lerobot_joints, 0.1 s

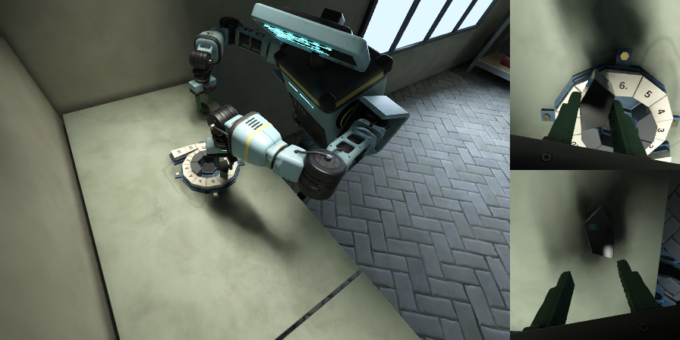R joints 124 64 -95 116 -87 89 -55, 451 -315 78, 1 1 -100, -96 -29 -1, 51. L joints 129 27 -96 96 100 -87 -39, 513 101 116, 0 -1 -100, 95 -30 0, 33. Torso joints 392. Base. Camera 695 607 768, -33 -54 -78, -90 43 8
{"right_j1.pos": 124.3, "right_j2.pos": 64.5, "right_j3.pos": -95.4, "right_j4.pos": 116.5, "right_j5.pos": -87.5, "right_j6.pos": 88.6, "right_j7.pos": -54.9, "right_grip.pos": 47, "left_j1.pos": 129.2, "left_j2.pos": 27.1, "left_j3.pos": -96.3, "left_j4.pos": 95.9, "left_j5.pos": 100.1, "left_j6.pos": -87.3, "left_j7.pos": -39.5, "left_grip.pos": 30, "t1.pos": 392.2, "forward.pos": 0.0, "left.pos": 0.0, "turn_left.pos": 0.0}

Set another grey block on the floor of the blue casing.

{"right_j1.pos": 123.3, "right_j2.pos": 68.9, "right_j3.pos": -96.3, "right_j4.pos": 116.3, "right_j5.pos": -89.1, "right_j6.pos": 87.8, "right_j7.pos": -60.6, "right_grip.pos": 47, "left_j1.pos": 127.4, "left_j2.pos": 21.8, "left_j3.pos": -95.0, "left_j4.pos": 92.6, "left_j5.pos": 98.8, "left_j6.pos": -87.3, "left_j7.pos": -58.9, "left_grip.pos": 0, "t1.pos": 393.1, "forward.pos": 0.3, "left.pos": -0.1, "turn_left.pos": 0.0}
